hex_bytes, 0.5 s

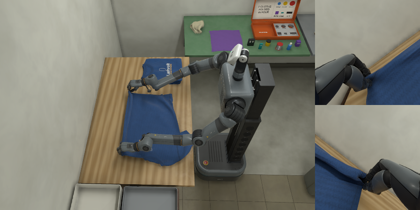R -303 1679 1347, -51 86 0, -86 -51 1, 0, tips 15 39 124, 24 52 125, 6 50 126, -13 48 121. L -333 1682 815, -51 86 1, 86 51 -1, 2, tips 14 -36 124, 24 -54 126, 6 -55 126, -13 -47 121. Base. Camera 1758, -4 81 58, 100 5 0

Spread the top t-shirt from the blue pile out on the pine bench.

7C08A29617BE7FB806FE78008008008008008008008008008008008007FE77D9778307F97F8FFF800800800800800800800800800800800800800800800
